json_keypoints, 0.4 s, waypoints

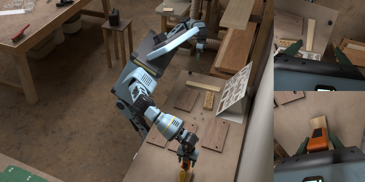R 510 -566 947, -1 1 -100, 100 -1 -1, 66. L 325 348 1050, 1 0 -100, -1 100 0, 110. Base. Camera 677 -1434 2312, -34 65 -68, 91 42 -5
{"right": {"points": [511.0, -567.7, 1067.1, 467.2, -565.6, 947.4, 553.2, -566.6, 946.8]}, "left": {"points": [323.6, 348.6, 1170.1, 323.9, 413.4, 1050.0, 325.3, 283.4, 1050.3]}, "base": [0.0, 0.0, 0.000]}

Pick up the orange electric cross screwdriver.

{"right": {"points": [511.0, -567.5, 1066.1, 487.4, -565.7, 946.2, 533.4, -566.2, 946.0]}, "left": {"points": [323.4, 348.8, 1170.0, 323.7, 413.5, 1049.8, 325.1, 283.5, 1050.1]}, "base": [0.0, 0.1, 0.000]}
